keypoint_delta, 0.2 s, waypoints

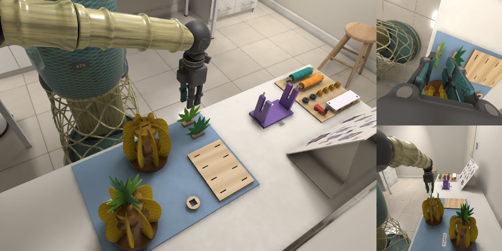R 39 622 644, 0 100 -1, 56 -1 -83, 26. Camera 760, 4 76 64, 100 -5 0

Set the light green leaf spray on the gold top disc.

R500505502502500501499500499
